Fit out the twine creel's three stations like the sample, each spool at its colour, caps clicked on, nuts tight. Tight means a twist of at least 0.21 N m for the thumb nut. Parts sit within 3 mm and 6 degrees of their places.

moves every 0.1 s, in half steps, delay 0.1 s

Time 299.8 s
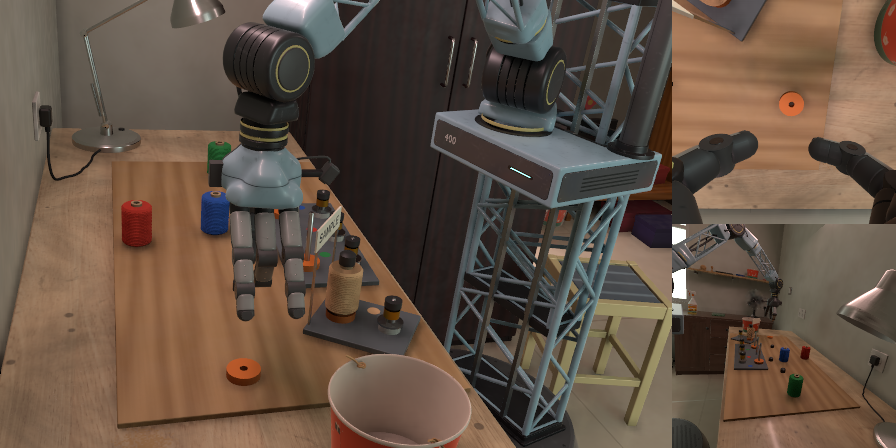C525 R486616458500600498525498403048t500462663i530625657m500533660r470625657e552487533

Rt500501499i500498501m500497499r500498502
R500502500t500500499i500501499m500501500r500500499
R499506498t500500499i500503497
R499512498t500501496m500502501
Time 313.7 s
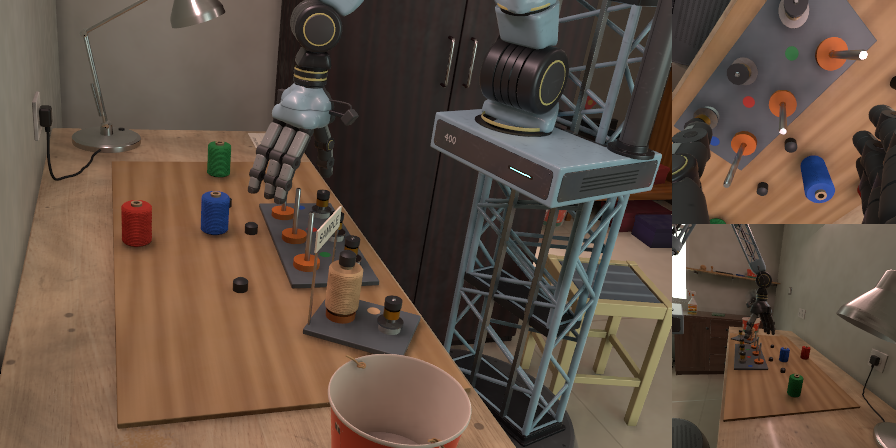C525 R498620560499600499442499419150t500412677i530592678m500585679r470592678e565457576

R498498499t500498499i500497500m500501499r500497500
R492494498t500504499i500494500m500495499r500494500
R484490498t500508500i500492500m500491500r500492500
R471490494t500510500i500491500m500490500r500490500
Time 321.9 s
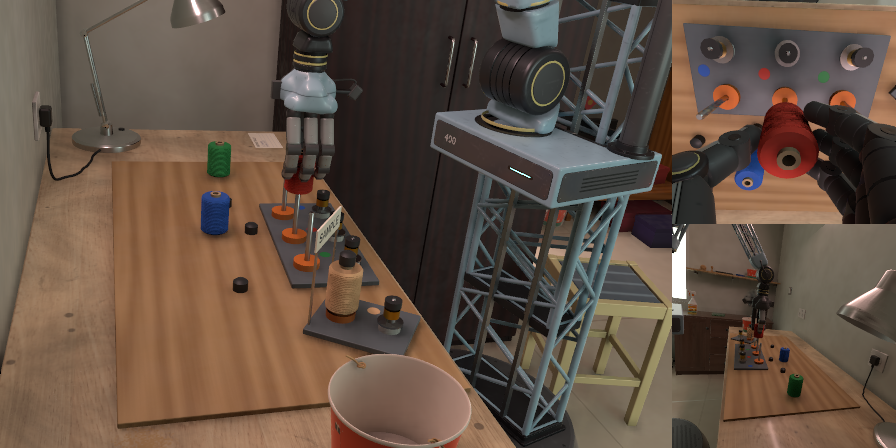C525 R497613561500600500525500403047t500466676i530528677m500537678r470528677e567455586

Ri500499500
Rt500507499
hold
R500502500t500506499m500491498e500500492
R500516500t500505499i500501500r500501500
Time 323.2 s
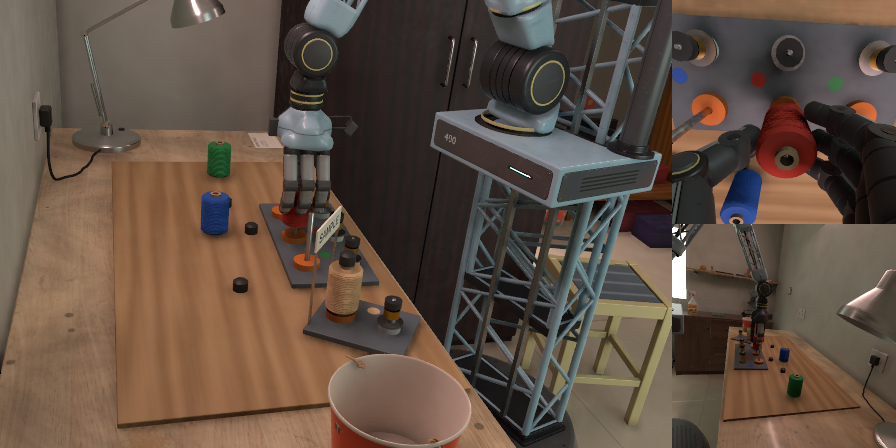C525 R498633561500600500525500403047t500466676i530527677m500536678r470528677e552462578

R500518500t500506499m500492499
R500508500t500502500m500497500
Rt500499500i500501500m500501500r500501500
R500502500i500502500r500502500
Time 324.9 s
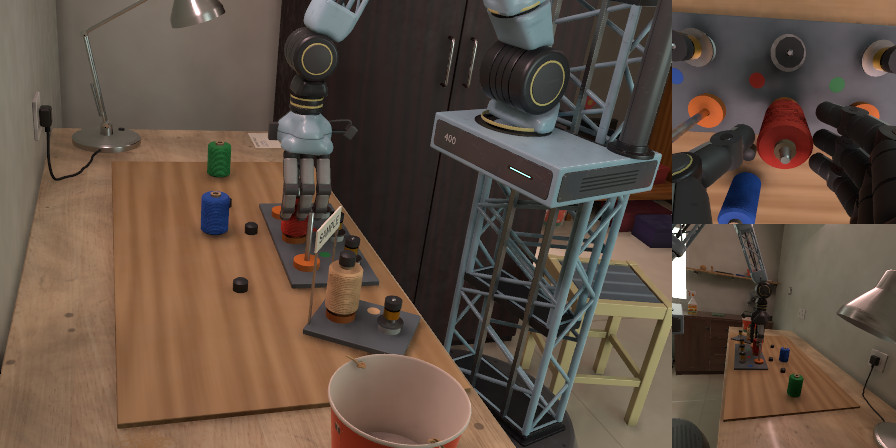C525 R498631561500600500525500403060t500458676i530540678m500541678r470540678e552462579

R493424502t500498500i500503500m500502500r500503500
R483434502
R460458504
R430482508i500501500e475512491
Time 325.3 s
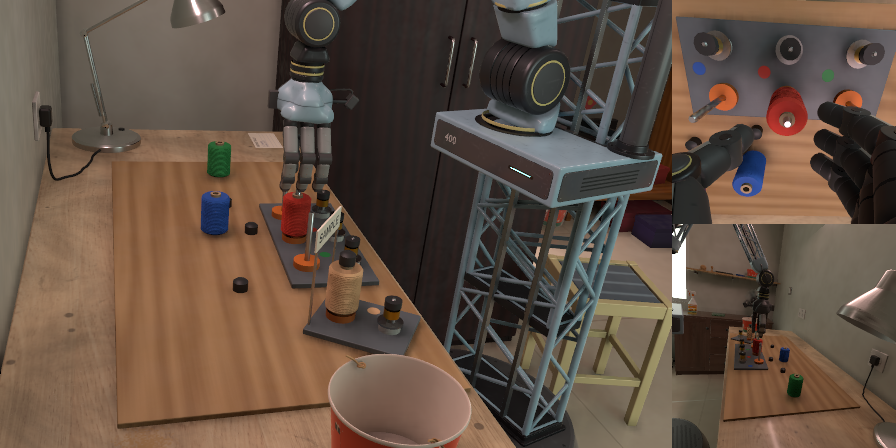C525 R494616561500600500525500403062t500456676i530542678m500542678r470542678e562456585

R406502512t500499500
R397516512
R399524512
R406530512
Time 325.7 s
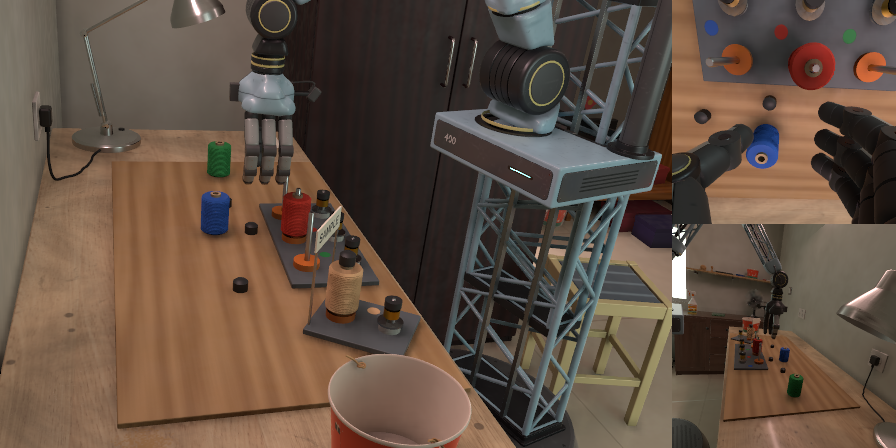C525 R477618564501600500525500403063t500456676i530542678m500542678r470542678e553461582

R416532511
R433532509
R455528506
R474524503
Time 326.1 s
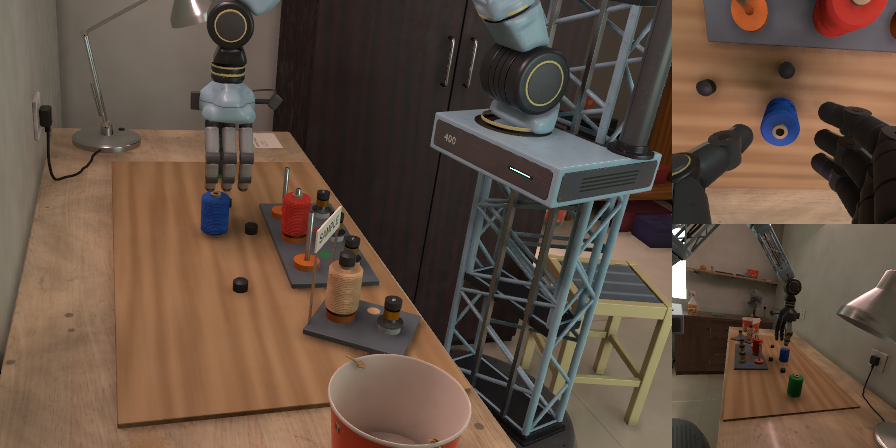C525 R460625566501600500525500403063t500456676i530542678m500542678r470542678e537471580

R489516501
hold
R500502500
hold
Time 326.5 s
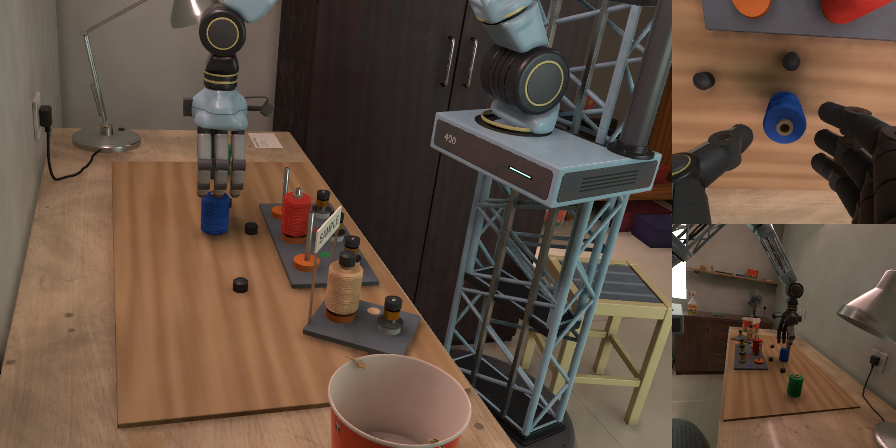C525 R458627566500600500525500403063t500456676i530542678m500542678r470542678e535472580

R500500500
R500506500
R499520502
R499538502
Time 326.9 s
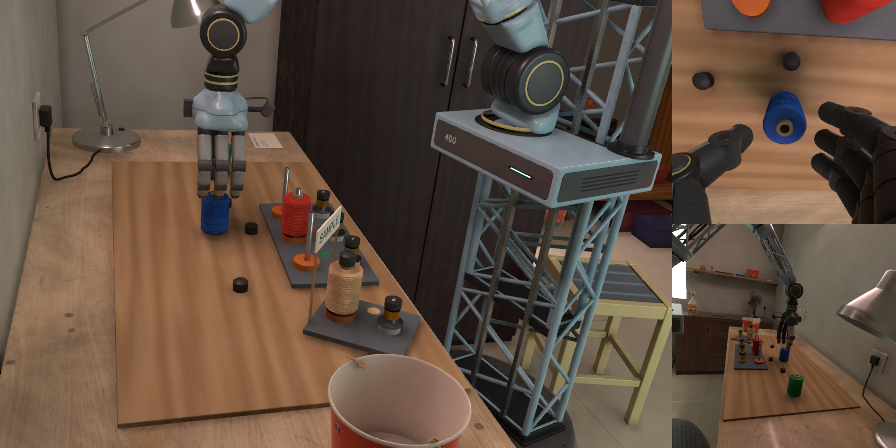C525 R458629567500600500525500403063t500456676i530542678m500542678r470542678e534473580

R500548500
R500548500
R500542500
R500532500
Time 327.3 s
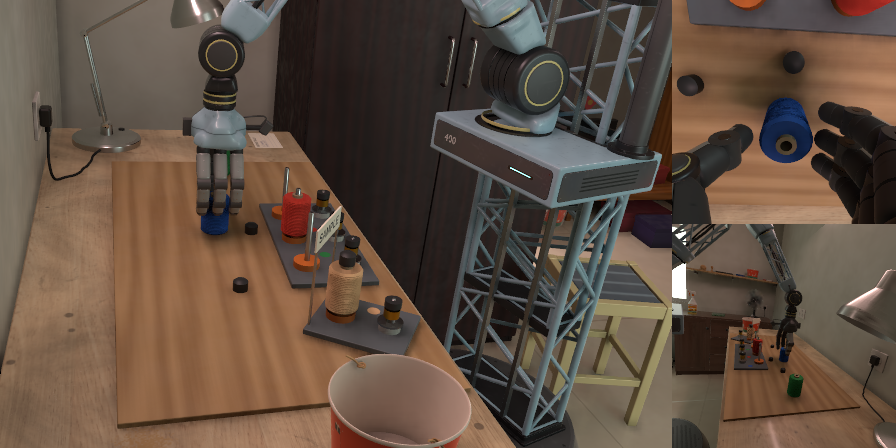C525 R458638567500600500525500403063t500456676i530542678m500542678r470542678e529477579

R500520500
R500510500t500504500i500496500m500496500r500497500
R500504500t500507500i500493500m500493500r500493500
R500502500t500510500i500490500m500490500r500490500
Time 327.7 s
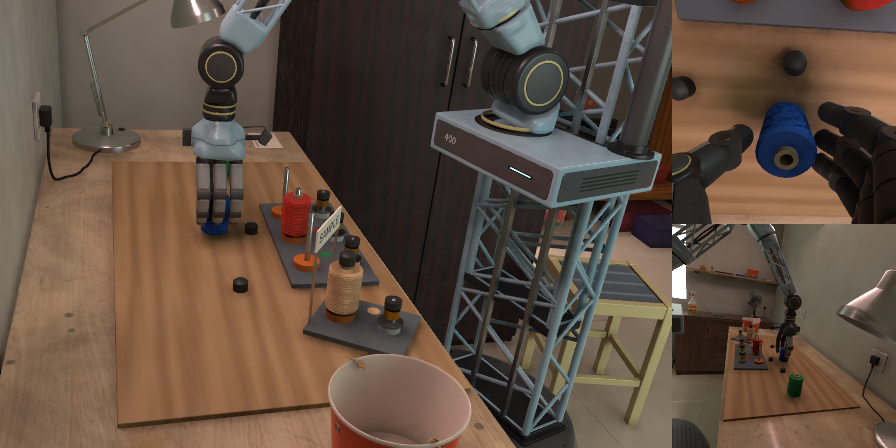C525 R458642567500600500525500403058t500458676i530540678m500539678r470540678e526479578

Rt500502500i500499500m500499500r500499500
Rt500504499i500498500m500498500r500499500
Rt500506498i500498499m500496499r500499499
Rt500508498r500497499
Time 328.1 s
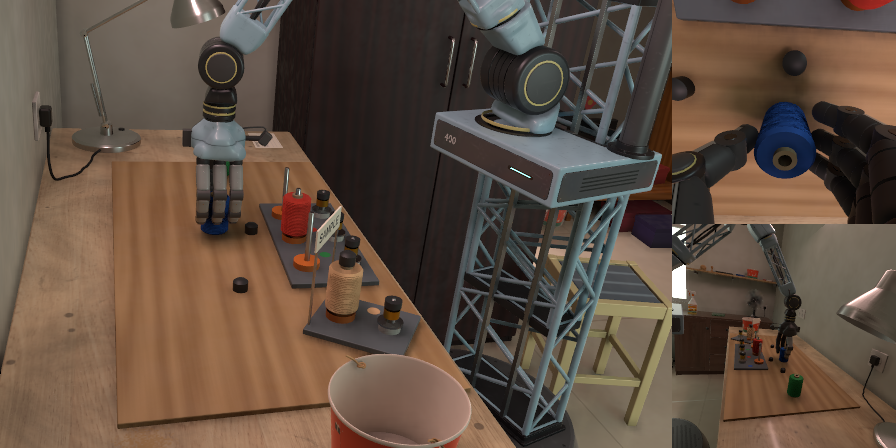C525 R458642567500600500525500403051t500463675i530535678m500537678r470536678e526479578

Rt500508498i500496499m500494499r500495499
Ri500497500m500493499
R500492500i500497500m500492499
R500480500t500506499m500491498r500498500
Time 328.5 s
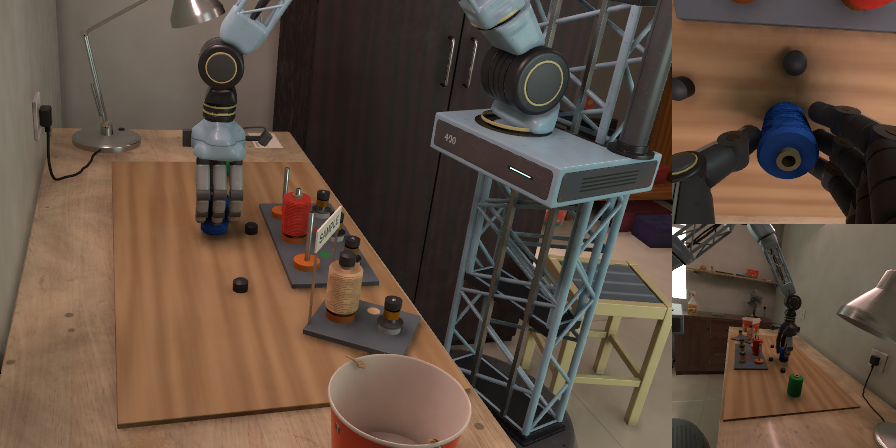C525 R458641567500600500525500403049t500466675i530531677m500537679r470532677e527479578

R502458501i500498500e527478499
R505434503t500507499
R512414508500496500500m500490498r500499500
R523404516
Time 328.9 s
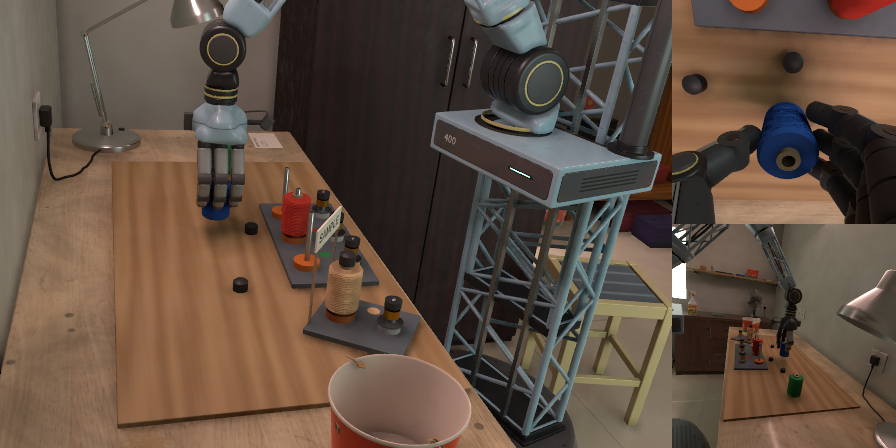C525 R459632567500600500525500403048t500466675i530530677m500537678r470531677e531475579

R537408524502496501500
R551420532502494499500
R565438542501494498500
R573454553501496498500
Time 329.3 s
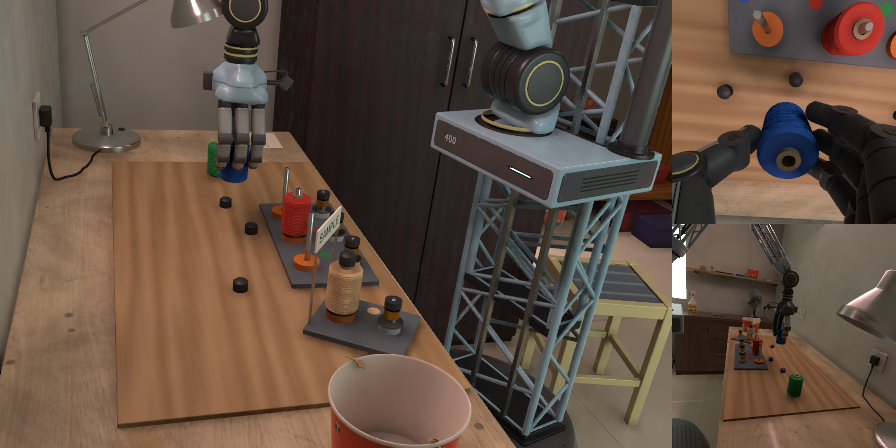C525 R469612574499600500530500405048t500466675i530529677m500537678r470530677e550461587

R579470554501496498500
R580480550501494498500
R570492546
R556500538
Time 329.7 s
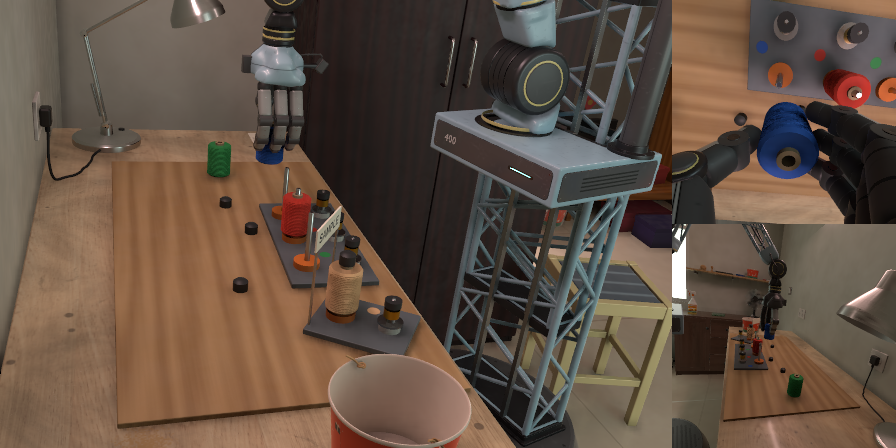C525 R483608583499600500533500405048t500466675i530529677m500537678r470530677e561455594

R539508525
R521516514
R509514506502498501500
R503508503
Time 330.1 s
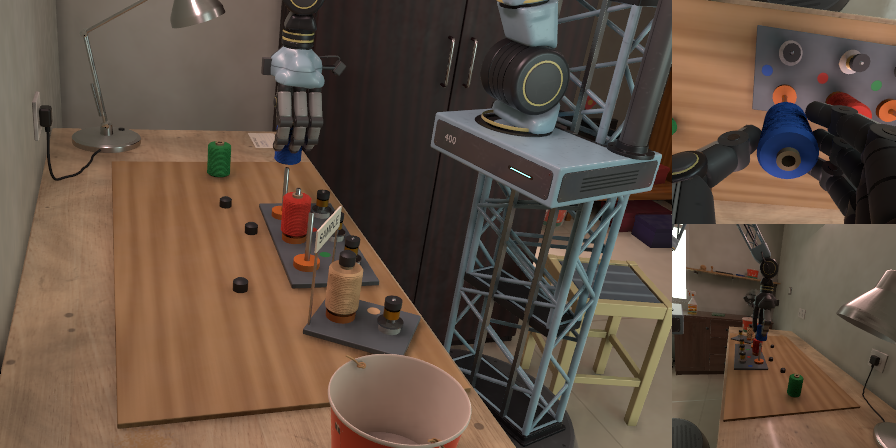C525 R491610588500600500533500406048t500466675i530529677m500537678r470530677e566453596

R500500500500500500500
hold
hold
R500502500
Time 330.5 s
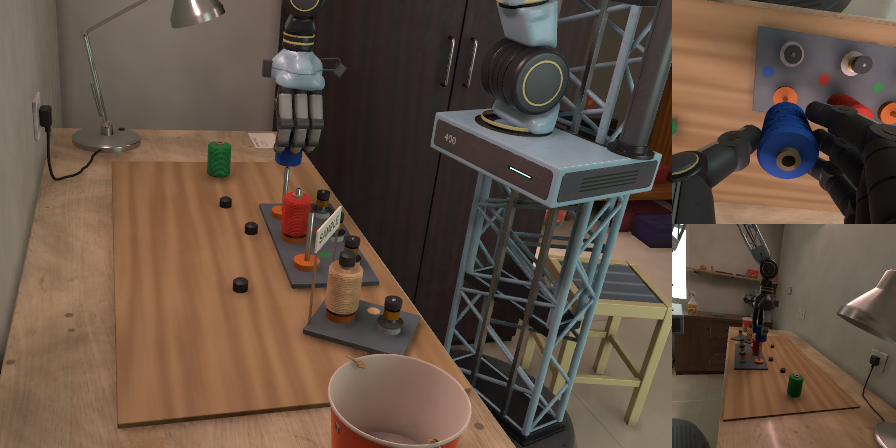C525 R491610588500600500533500406048t500466675i530529677m500537678r470530677e566453596

R500506500
R498510499
R499510498
R501510498
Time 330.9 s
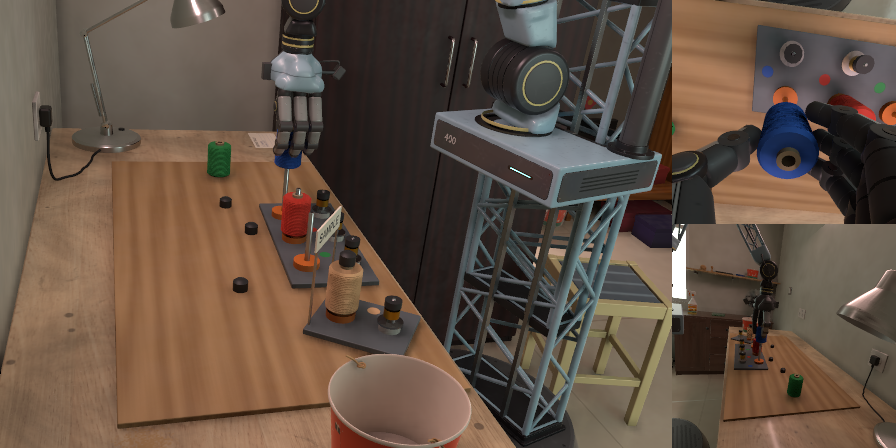C525 R490612587500600500533500406048t500466675i530529677m500537678r470530677e565454596

R500510500
R499508502
hold
hold
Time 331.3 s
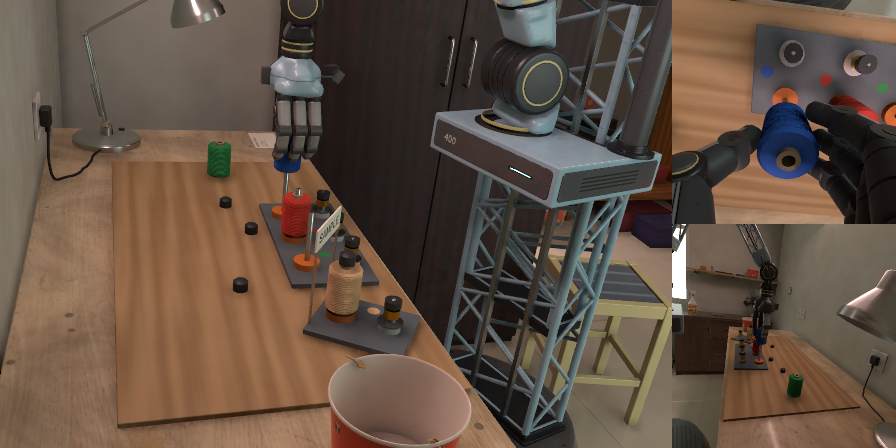C525 R490614588500600500533500406048t500466675i530529677m500537678r470530677e563454596

hold
R500516500
R500536500
R500550500e460518481
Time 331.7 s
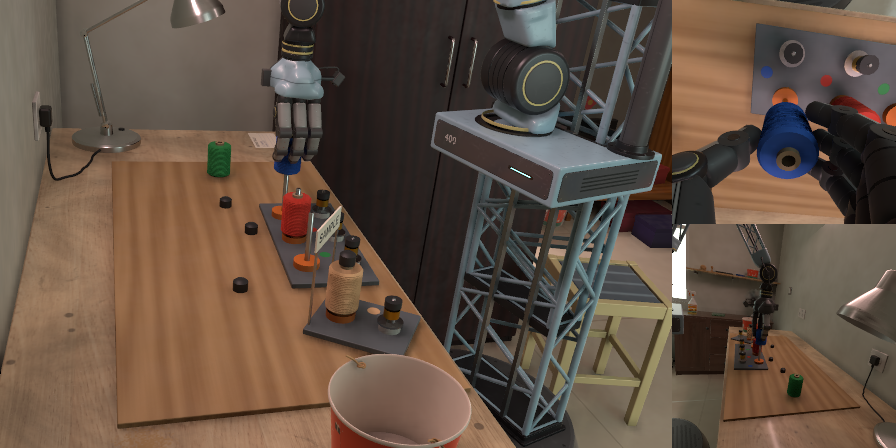C525 R490617587500600500533500406048t500466675i530529677m500537678r470530677e560456595

R500552500
R501552498
R500552500
R500550500
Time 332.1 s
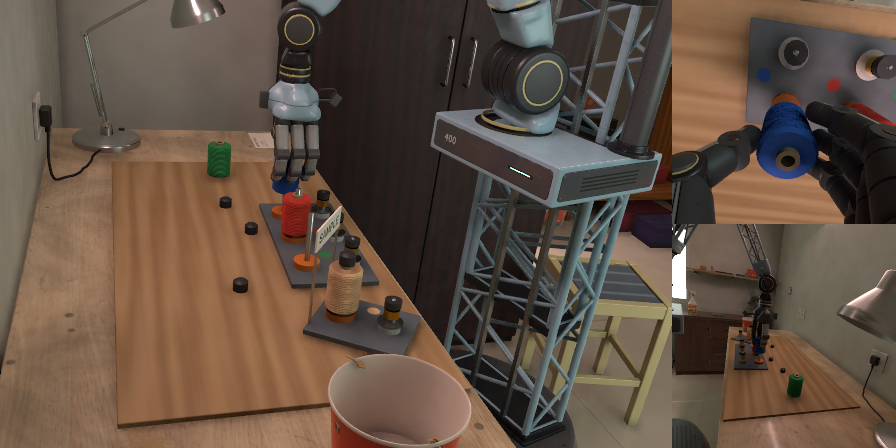C525 R490628588500600500533500406048t500466675i530529677m500537678r470530677e551460592

R501542498
R501528498
R500518500t500506499i500499500m500492499r500499500
R500510500t500502500i500499500m500498500r500499500
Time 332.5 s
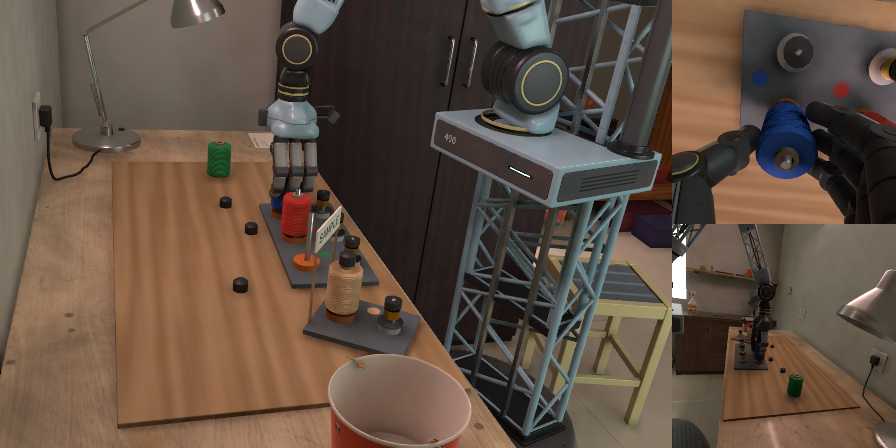C525 R490634587500600500533500406048t500465675i530529677m500537678r470530677e546463591

R500506500t500500499i500501500m500501500r500501500
Rt500499500
Ri500502500m500501500r500502500
Rt500499500i500502500m500501500r500502500
Rt500497500i500504500m500503500r500504500
Rt500494500i500508500m500505500r500507500
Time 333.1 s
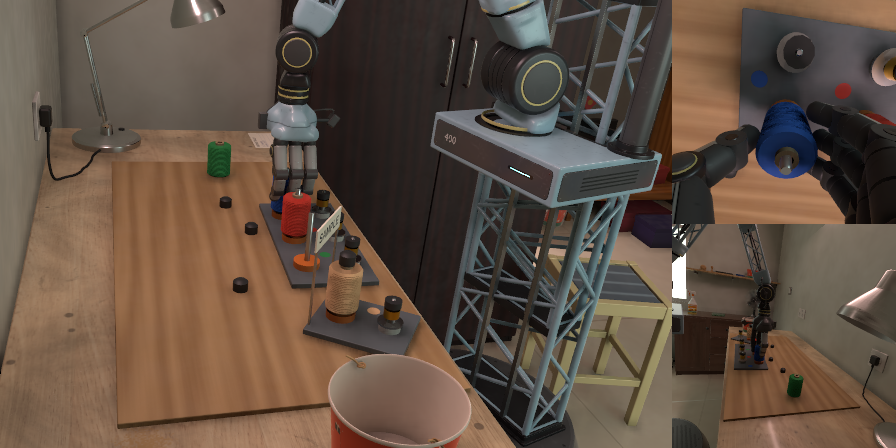C525 R490636587500600500533500406052t500463676i530531677m500539678r470532677e544464591

Ri500508501m500504500r500507501
Rm500501500
Rm500499500r500503501
R500498500m500498500
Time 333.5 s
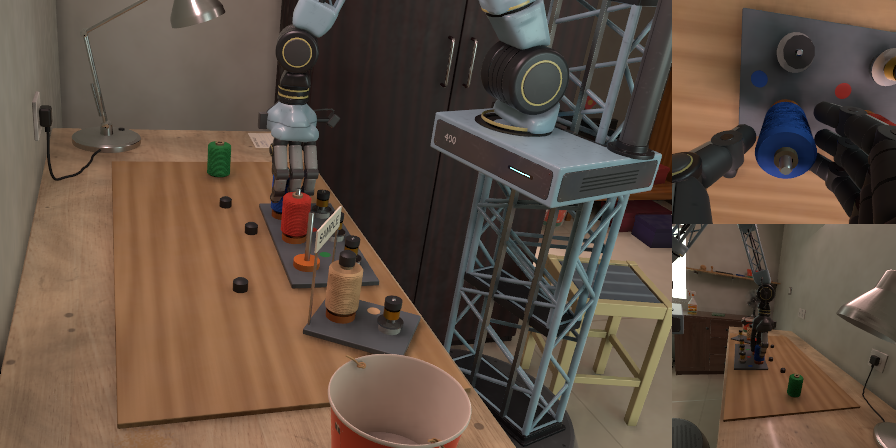C525 R490636587500600500533500406061t500458676i530539678m500542678r470539678e544464591

R500492500i500501500
R500476500r500501500
R500456500
R502434501
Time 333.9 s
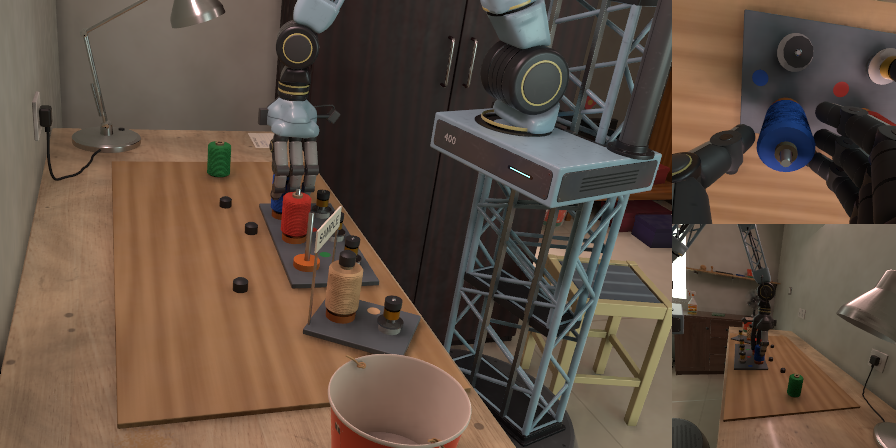C525 R490631587500600500533500406060t500458676i530540678m500541678r470540678e549461592

R499422502t500498500i500502500m500501500r500502500
R490428514t500497500i500503500m500502500r500503500
R478446529
R458470555501498498500
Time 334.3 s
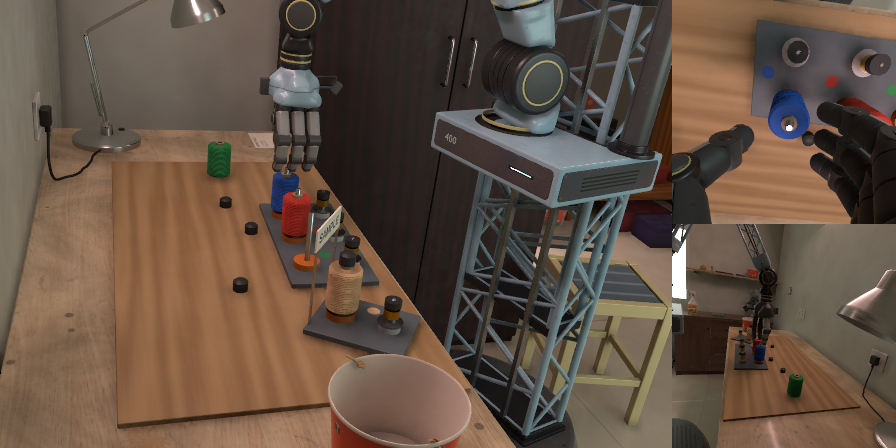C525 R489617590499600500533500406063t500456676i530542678m500542678r470542678e559456596

R440486575501496498500e472510519
R431502587500496500500e453520520
R430512589500496500500e444524524
R432516591500496500500e440526529
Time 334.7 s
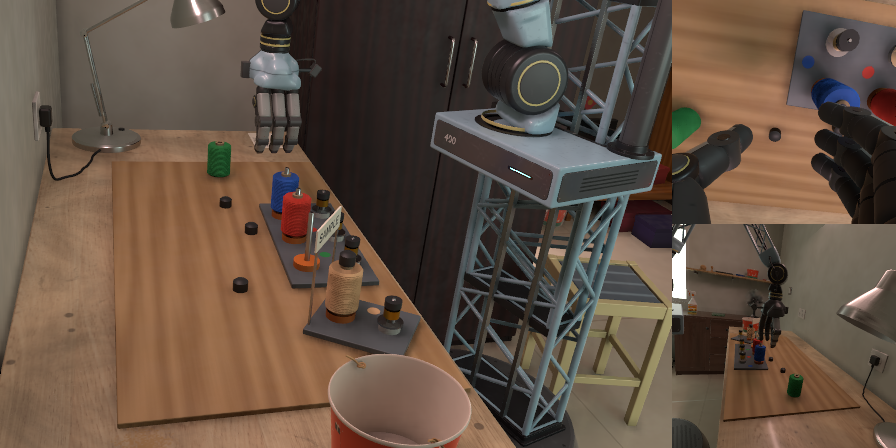C525 R477616605500600500536500407064t500455676i530542678m500542678r470542678e554458599

R432516591502496501500
R432518589502496501500
R433518588501496502500
R433520588499496502500
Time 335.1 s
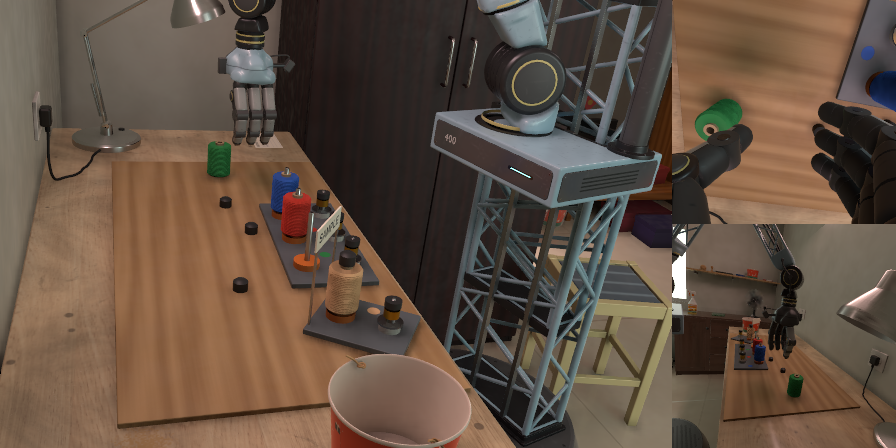C525 R462620626501600500539500408064t500455676i530542678m500542678r470542678e539466608

R436522582499496502500
R446524568502496501500
R459524551
R475522533
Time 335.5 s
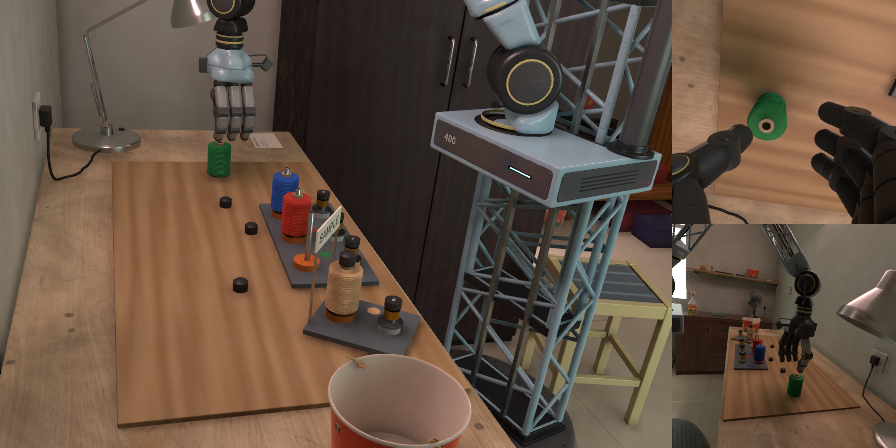C525 R451624641501600500541500409064t500455676i530542678m500542678r470542678e528473616

R487520519
R496512507
Re497502495
hold
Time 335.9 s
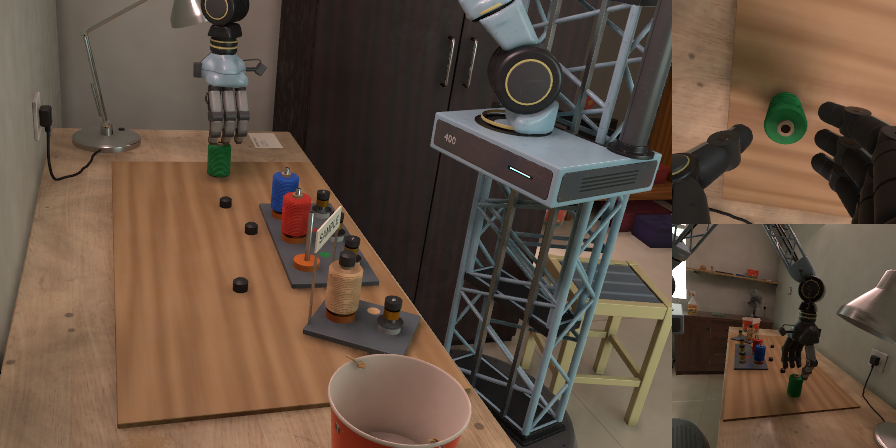C525 R449627644500600500541500409064t500455676i530542678m500542678r470542678e526475617

hold
hold
hold
R499514498
R497530497
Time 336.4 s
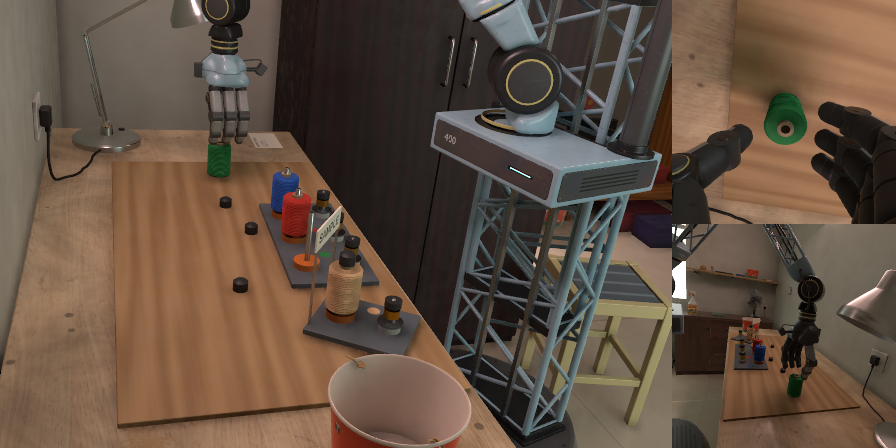C525 R449628643500600500541500409064t500455676i530542678m500542678r470542678e525476617

R496546499
R498550499
R502546501
R500536500
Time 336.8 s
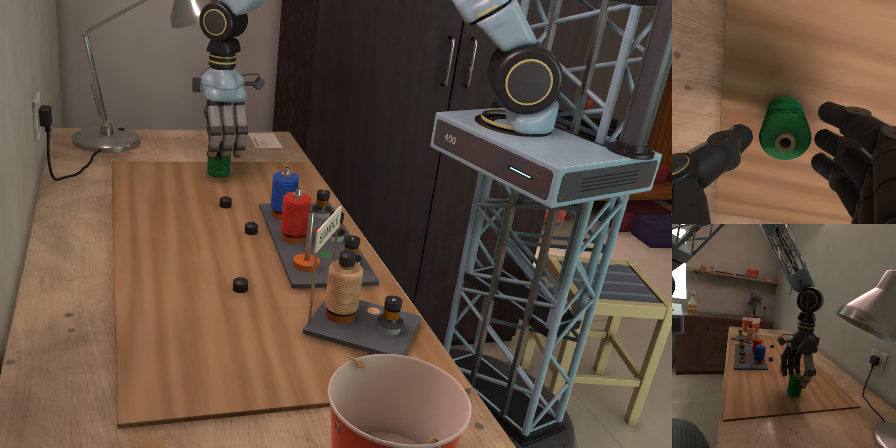C525 R449638643501600500541500409064t500455676i530542678m500542678r470542678e520481618

R500524500
R500516500t500502500i500498500m500498500r500498500
Rt500505500i500495500m500494500r500495500
R500504500t500508500i500491500m500491500r500491500
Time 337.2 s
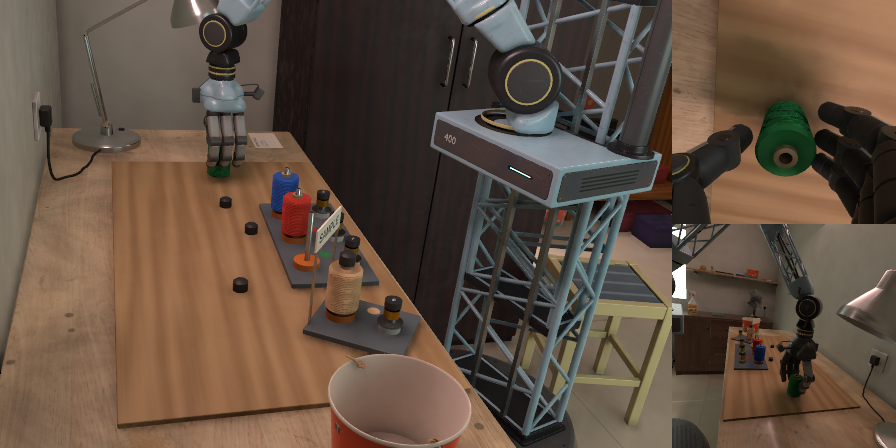C525 R449642643500600501541500409063t500456676i530542678m500542678r470542678e518483619

Rt500510500i500495500m500495500r500495500
Rt500505500i500495500m500494500r500495500
Rt500505500i500495500m500500499r500495500
Rt500501500i500498500m500497500r500499500
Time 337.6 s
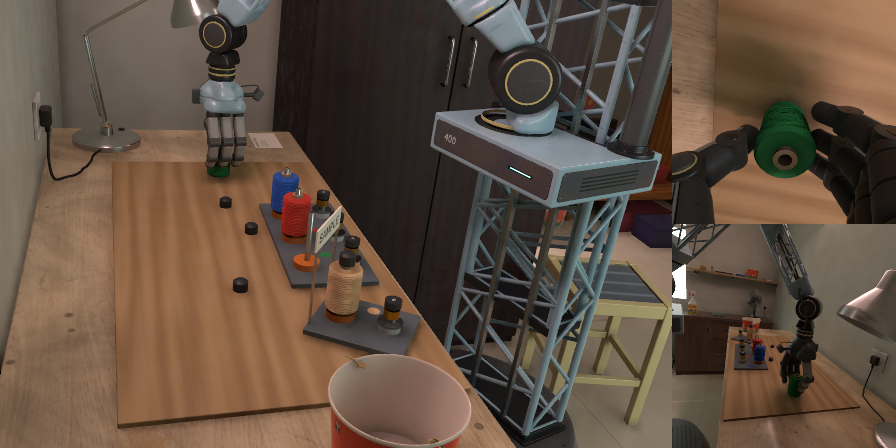C525 R448642643500600500541500409050t500463676i530534678m500536679r470534678e518483619

Rt500504499i500498499m500496499r500498499
Rt500507498i500498499m500493499r500498499
R502496501
R502482501t500508499i500497500m500492499r500497500
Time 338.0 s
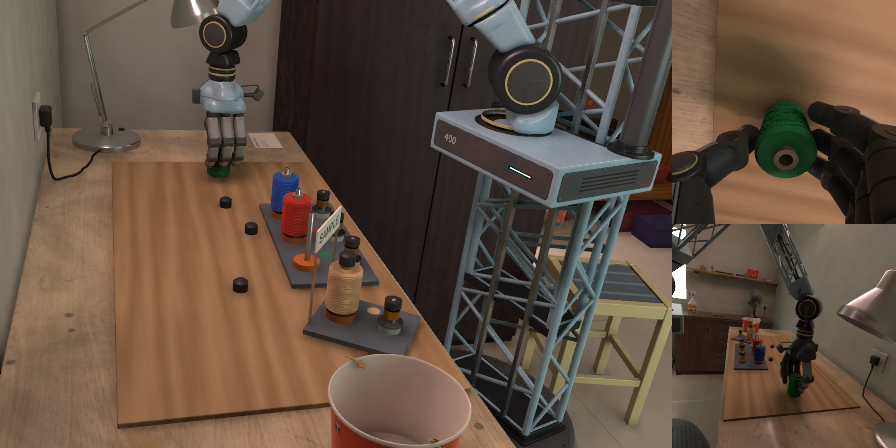C525 R449642643500600500541500409048t500465675i530531677m500536678r470531677e518483619

R502464499t500507499e519480491
R506436487t500507499m500491498r500498500e538464483
R513414475500498500500t500507499i500498500m500489498r500498500e554450477
R525410453500496500500r500498500e567444468
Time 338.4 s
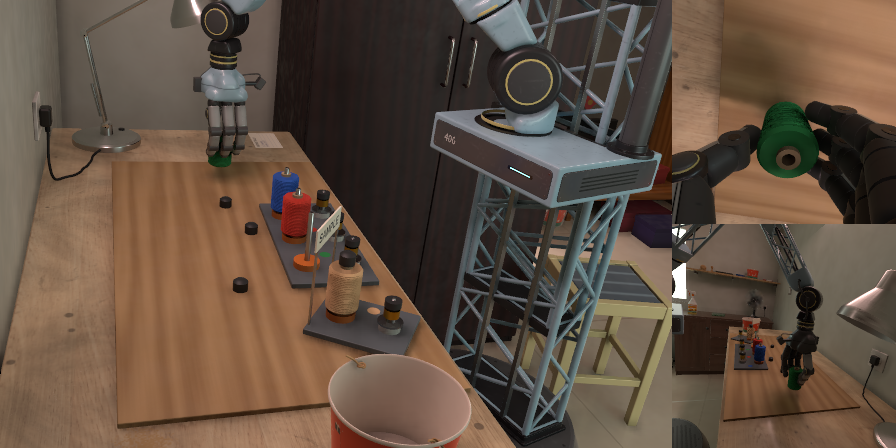C525 R450630641500600500542500409047t500466675i530529678m500537679r470529677e525476616

R537420433500496500500e568446462
R546440415500496500500e565452458
R550452408500496500500i500499500m500490499e563458459
R553466402499496498500t500505499m500491498e556466461
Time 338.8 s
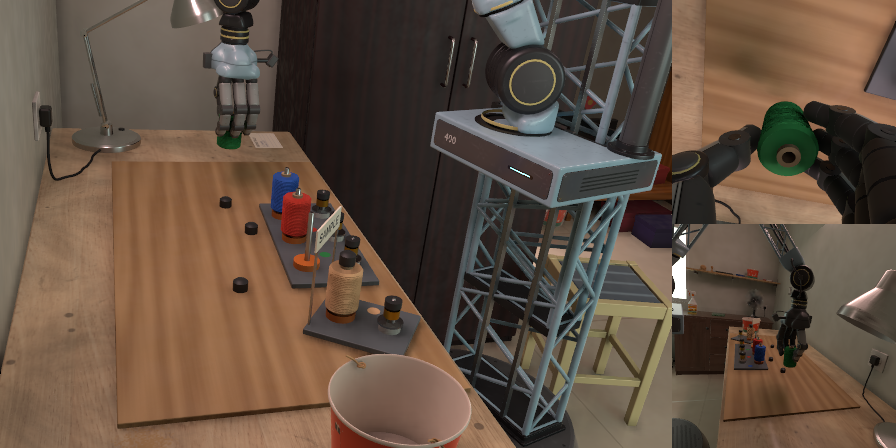C525 R458616625499600501544501410047t500466676i530528677m500537679r470528677e539465607

R554474401499494498500t500504499i500501500r500501500
R552478398t500503499m500492498
R554478399500496500500i500502500r500502500
R554478399500494500500
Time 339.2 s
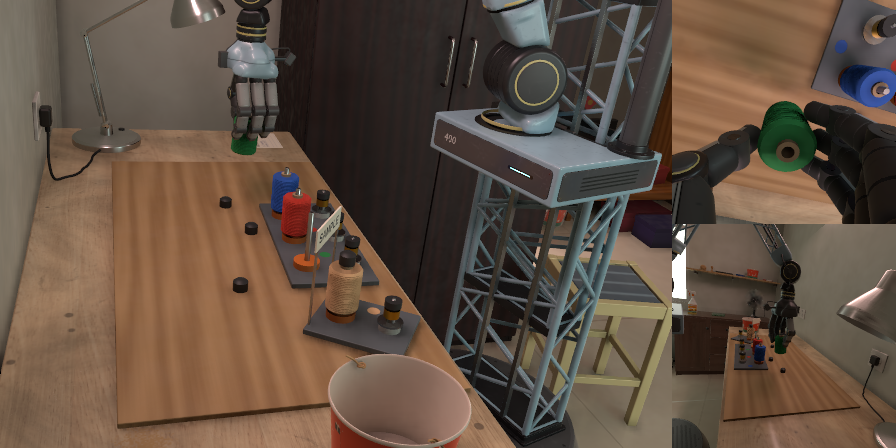C525 R468612606499600500547501412048t500466676i530528677m500536679r470528677e548460602

R554478401499494498500t500507499i500499500m500490498r500499500
R554478401499496498500t500509498i500498500
R552476400498496499500m500489498r500498500
R554476399498494499500
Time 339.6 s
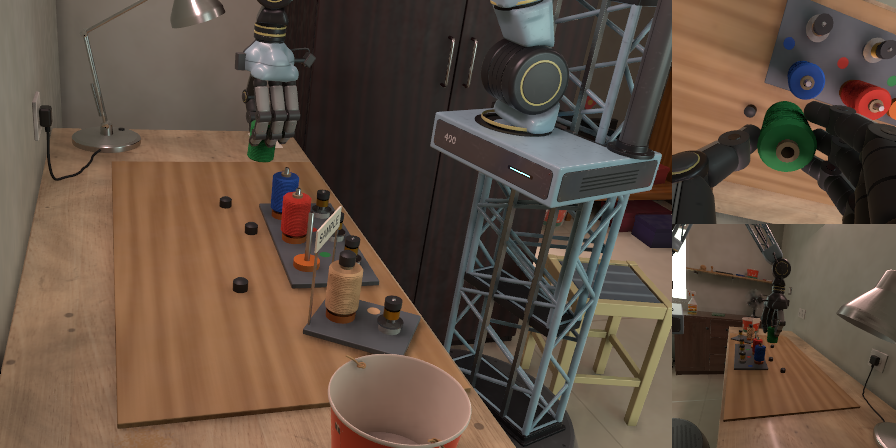C525 R480607582499600500550501414047t500466676i530527677m500536679r470528677e561455595

R554476401t500507499m500491499
R554478401499494498500t500505499i500501500r500501500
R554480399t500504499m500492498
R554480399500494500500t500503499i500502500m500492498r500502500
